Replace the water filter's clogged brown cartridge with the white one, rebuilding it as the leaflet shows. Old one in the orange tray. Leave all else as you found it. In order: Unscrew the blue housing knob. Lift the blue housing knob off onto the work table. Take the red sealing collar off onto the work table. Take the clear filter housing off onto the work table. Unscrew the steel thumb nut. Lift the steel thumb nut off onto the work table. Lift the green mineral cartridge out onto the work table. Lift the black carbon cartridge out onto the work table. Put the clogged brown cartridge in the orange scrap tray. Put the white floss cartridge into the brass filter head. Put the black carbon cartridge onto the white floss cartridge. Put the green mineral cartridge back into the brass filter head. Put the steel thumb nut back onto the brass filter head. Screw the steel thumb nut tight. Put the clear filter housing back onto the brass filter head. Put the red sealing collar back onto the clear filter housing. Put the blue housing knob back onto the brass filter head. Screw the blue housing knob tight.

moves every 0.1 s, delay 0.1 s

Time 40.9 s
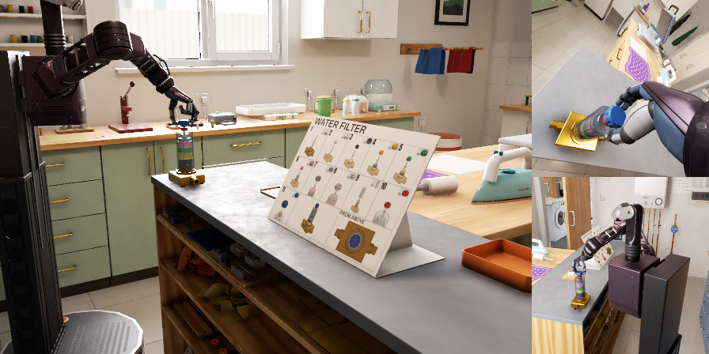C514 R433547660499600500600501506045t513511604i520568605m505568605r492534556l482532550e403478597

R500499500499559500500t500510500i500490500m500489500e494447578
R499498500499558500500t500505500i500498500m500498500e488458578
R500498500499554499500t500503500i500498500m501498500e488473567
R500498501499544499500t500504500i500501500m501500500e494490546
R499499501499530500500m500499500
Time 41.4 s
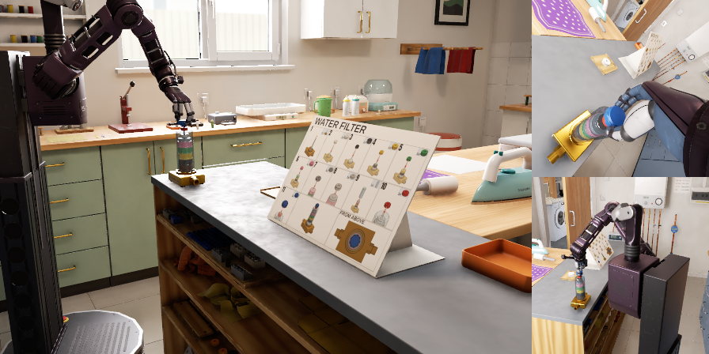C514 R433547659500600500560500420036t513516605i520564605m505564605r492534556l482532550e400461631

R499500500500514501500t500502500i500499500
R500500500500499500500t501507499i500496500m500496499r500500499l500501499
R500500500500483500500t502513497i499493499m500494498r500500497l500500498
R500500500500468500500t502512497i499495499
R500500500500455500500t501513497i499495499l501500498
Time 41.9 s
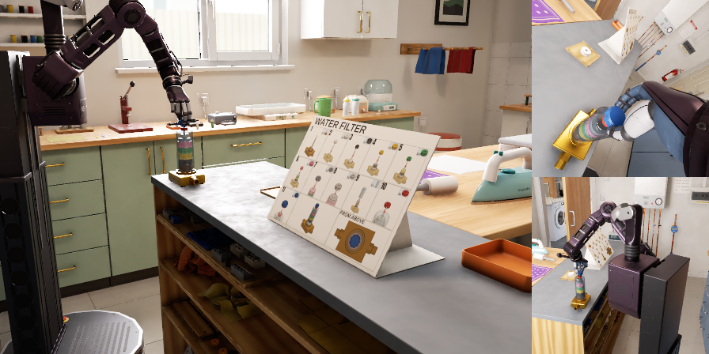C514 R433547660499600500558500418031t512518604i520562605m505561604r492534554l482533548e400460629

R500499500500447500500m500496499r500500498l501500498e499505451
R499499501501443501500t500515496i500494499m500495499r500500498e503520433
R500500501501442501500r500500498l500500498e505539421
R499500501501443500500t500516496i500491498m500493498r500500498l500500498e501552420
R499499501501444499500r500500498e494552431
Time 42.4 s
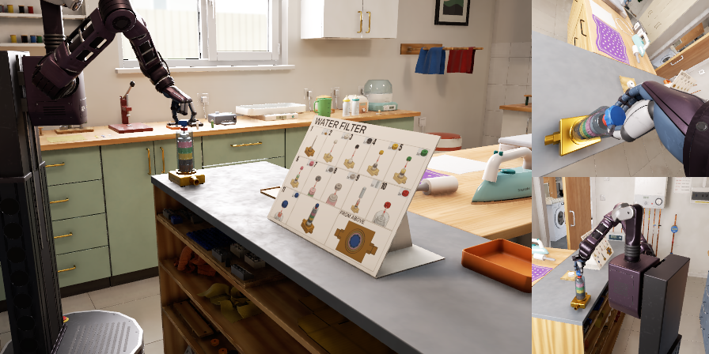C514 R433547659499600500600501499030t512519604i520562605m505561605r492533551l483533546e400473597

R499499502500445500500e489544447
R499500502500446500500t501513497i499493499m500494499r500501498l500501499
R499500501500450500500t501510498i499495499m500495499
R499499501500454500500t501512497i499494499m500494499
R499499502500456500500t501514497i499492499m500493498r499501499l500501499e502513496
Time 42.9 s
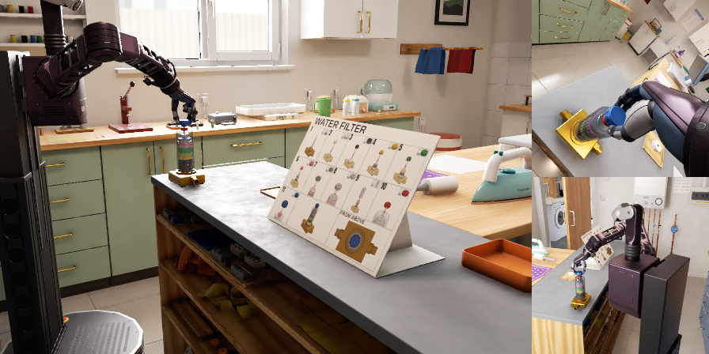C514 R434547659499600499561501579030t512519604i520562605m505561605r492534548l482534544e396487580

R498499502501455500500t501515496
R498499501501452500500t501516496
R498500501500448500500r500501499e519521515
R498499502500447500500l500501500
R497499502501454500500
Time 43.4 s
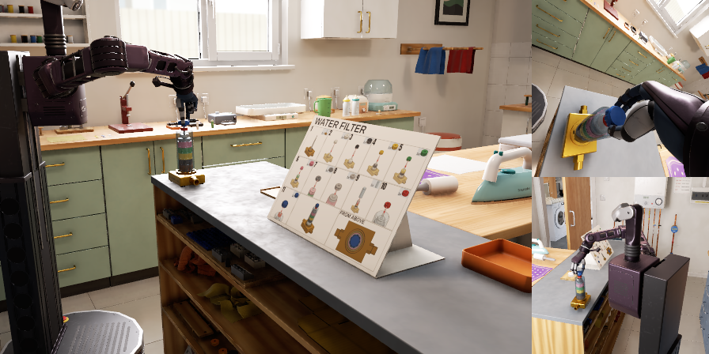C514 R434547659499600499483501599030t511519604i520561605m504561605r491535547l482535543e403497586

R497499501501466500500t501510498i499495499m501495499
R497499501500482499500t500503500i500499500m500499500l500499500
R497499501499493499500t500499500i500502500m500502500
Rt500497500i500504500m500504500e500495502
Rt500494500i500507500m500507500r500499501l501500501
